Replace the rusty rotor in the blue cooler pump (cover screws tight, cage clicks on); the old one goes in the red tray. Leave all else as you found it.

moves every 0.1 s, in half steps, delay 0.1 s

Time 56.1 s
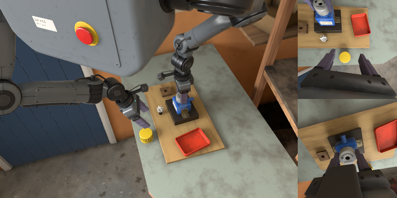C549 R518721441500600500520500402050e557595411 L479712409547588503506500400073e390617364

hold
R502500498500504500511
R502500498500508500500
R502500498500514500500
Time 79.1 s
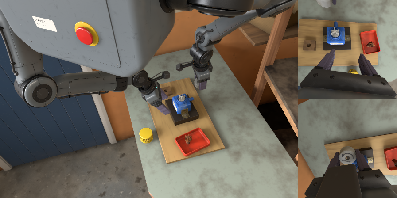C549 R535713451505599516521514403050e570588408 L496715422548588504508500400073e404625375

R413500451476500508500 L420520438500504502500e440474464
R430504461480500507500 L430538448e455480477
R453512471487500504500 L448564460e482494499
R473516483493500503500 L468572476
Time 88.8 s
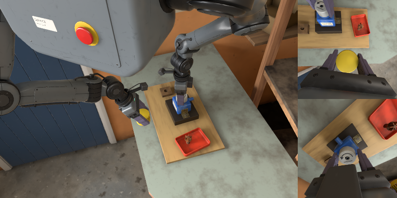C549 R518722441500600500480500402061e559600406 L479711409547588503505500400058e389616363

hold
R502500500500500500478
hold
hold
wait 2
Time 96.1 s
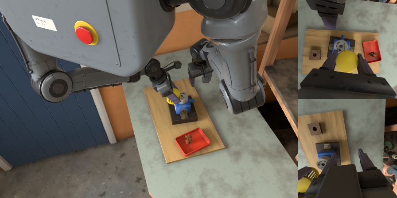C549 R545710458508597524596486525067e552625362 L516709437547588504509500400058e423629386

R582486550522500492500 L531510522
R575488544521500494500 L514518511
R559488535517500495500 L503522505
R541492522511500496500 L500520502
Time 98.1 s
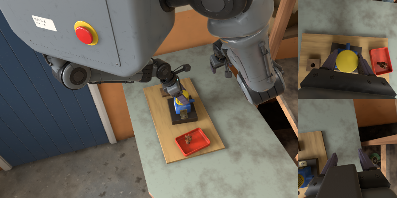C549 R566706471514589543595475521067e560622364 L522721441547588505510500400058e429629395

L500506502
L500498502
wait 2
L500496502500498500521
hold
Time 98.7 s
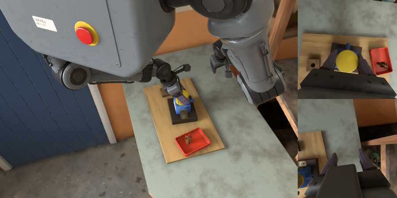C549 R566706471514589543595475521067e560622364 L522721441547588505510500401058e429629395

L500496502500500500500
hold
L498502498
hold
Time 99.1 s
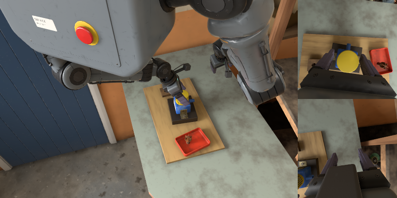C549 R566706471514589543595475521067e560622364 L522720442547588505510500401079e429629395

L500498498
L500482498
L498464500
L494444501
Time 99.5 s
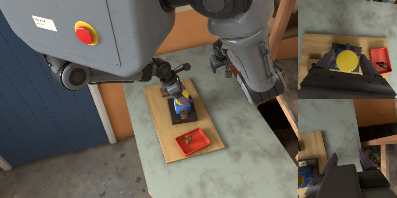C549 R566706471514589543595475521067e560622364 L522717441547588505510500401079e428629393

L486430499e468500474
L464432495e455498467
L444442494e448496460
L434450494e455490449
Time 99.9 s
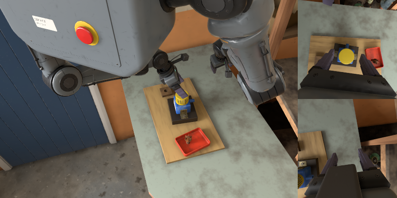C549 R566706471514589543595475521067e560622364 L516703441547588505510500401079e419629385

L436456494e473484438
L450468495e485484450
L468482496
L487492502
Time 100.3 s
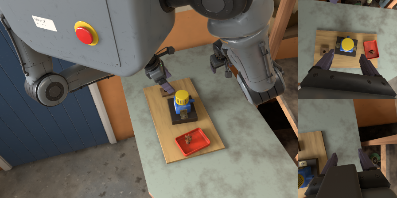C549 R566706471514589543595475521067e560622364 L504695439547588505510500401079e414626375

L496498501
hold
hold
hold
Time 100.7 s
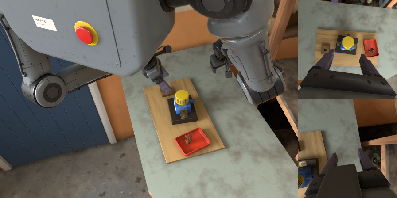C549 R566706471514589543595475521067e560622364 L503694439547588505510500401079e414626375

hold
hold
hold
hold
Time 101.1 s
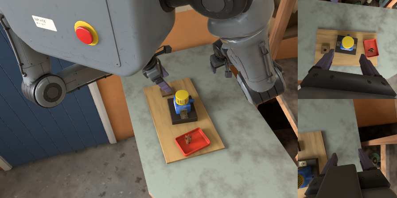C549 R566706471514589543595475521067e560622364 L503694439547588505510500401079e414626375

hold
hold
hold
hold
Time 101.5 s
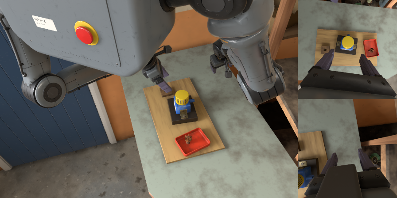C549 R566706471514589543595475521067e560622364 L503694439547588505510500401079e414626375

done
